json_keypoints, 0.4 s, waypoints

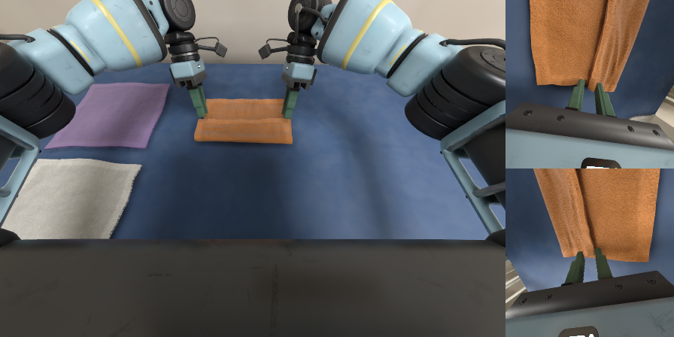R 583 -96 35, -41 11 -91, 91 4 -41, 21. L 588 144 36, -41 -12 -90, -91 1 41, 21. Base. Head 0 61. Camera 214 0 375, 48 0 -88, 0 -100 0
{"right": {"points": [632.3, -109.7, 144.1, 564.8, -97.2, 43.7, 601.9, -95.7, 27.1]}, "left": {"points": [637.4, 158.0, 144.6, 569.7, 143.7, 44.4, 606.9, 143.3, 27.7]}, "base": [0.0, 0.0, 0.000], "head": [0.001, 1.066]}

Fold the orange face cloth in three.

{"right": {"points": [641.8, -108.4, 152.2, 578.4, -97.1, 48.9, 616.2, -95.8, 33.9]}, "left": {"points": [647.3, 156.3, 150.6, 583.4, 143.8, 47.7, 621.2, 143.3, 32.4]}, "base": [0.0, -0.5, 0.000]}
